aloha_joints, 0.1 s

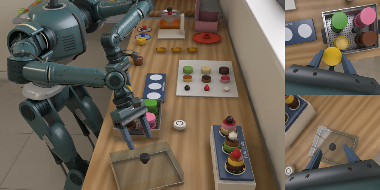R joints 107 52 -113 77 -97 64 46, 620 -402 139, 42 -15 -89, -33 -94 0, 69. L joints 105 2 -102 100 -91 78 96, 392 -77 112, 24 -1 -97, -5 -100 0, 57. Torso joints 378. Base. Camera 1038 -1208 838, -38 77 -51, 90 43 -4
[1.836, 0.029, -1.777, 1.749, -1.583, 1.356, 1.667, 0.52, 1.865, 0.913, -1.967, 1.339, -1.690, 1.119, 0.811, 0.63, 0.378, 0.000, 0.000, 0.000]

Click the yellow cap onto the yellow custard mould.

[1.826, -0.055, -1.763, 1.650, -1.576, 1.365, 1.651, 0.43, 1.865, 0.913, -1.967, 1.339, -1.691, 1.119, 0.812, 0.63, 0.378, 0.000, 0.000, 0.000]
